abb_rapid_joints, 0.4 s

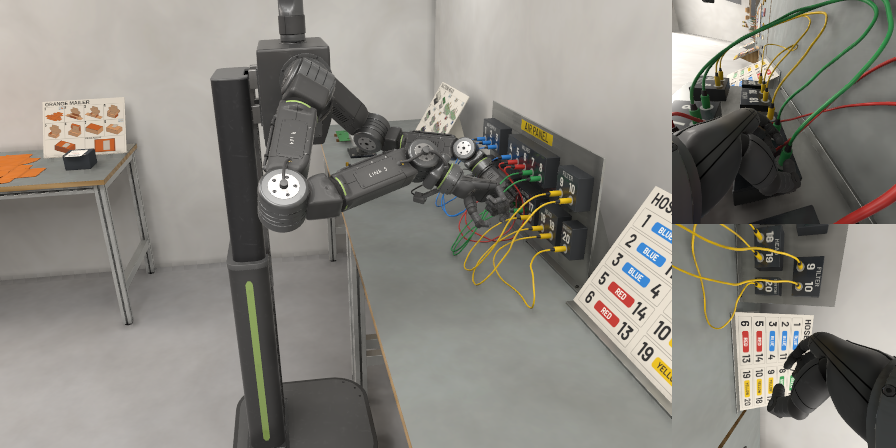R joints -32 53 21 132 10 -58 -3, 419 -451 234, 30 -68 -67, 93 35 7, 13, tips 14 21 91, 14 57 92, 6 36 62, -8 34 56, -18 33 50. L joints 39 11 -46 64 59 -39 -83, 630 -5 92, 62 -5 -78, 1 100 -6, 13, tips 14 -21 91, 14 -58 91, 6 -37 62, -8 -34 56, -18 -33 50. Torso joints 880. Base. Camera 11 -1473 687, 8 92 -38, 99 -10 -5
T_ROB_R: MoveAbsJ [-32.3,52.7,21.3,132.5,9.8,-57.6,-3.1], vmax, fine, tool0;
T_ROB_R: g_MoveTo 13.2;
T_ROB_R: Set_thumb [13.9,20.9,90.9];
T_ROB_R: Set_index [14.2,57.0,91.9];
T_ROB_R: Set_middle [5.7,36.3,61.9];
T_ROB_R: Set_ring [-7.9,34.0,55.6];
T_ROB_R: Set_little [-17.7,32.5,50.0];
T_ROB_L: MoveAbsJ [39.1,11.0,-45.6,64.1,59.4,-38.6,-82.5], vmax, fine, tool0;
T_ROB_L: g_MoveTo 13.2;
T_ROB_L: Set_thumb [14.0,-21.4,90.5];
T_ROB_L: Set_index [14.3,-57.6,91.5];
T_ROB_L: Set_middle [5.6,-36.7,61.8];
T_ROB_L: Set_ring [-7.9,-34.2,55.7];
T_ROB_L: Set_little [-17.5,-33.0,50.3];
Set_torso [880.1];
Set_base [0.0,0.0,0.0];

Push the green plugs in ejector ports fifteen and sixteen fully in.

T_ROB_R: MoveAbsJ [-32.3,52.7,21.3,132.4,9.8,-57.6,-3.1], vmax, fine, tool0;
T_ROB_R: Set_index [14.1,57.6,91.9];
T_ROB_R: Set_middle [5.7,37.0,61.2];
T_ROB_R: Set_ring [-8.0,34.1,55.6];
T_ROB_R: Set_little [-17.1,32.1,50.7];
T_ROB_L: MoveAbsJ [39.2,10.9,-45.5,63.9,59.8,-38.7,-82.9], vmax, fine, tool0;
T_ROB_L: g_MoveTo 5.7;
T_ROB_L: Set_thumb [14.0,-26.4,90.5];
T_ROB_L: Set_index [15.4,-50.5,91.6];
T_ROB_L: Set_middle [5.6,-36.7,61.9];
T_ROB_L: Set_little [-17.3,-33.0,50.3];
Set_base [0.2,0.0,0.0];
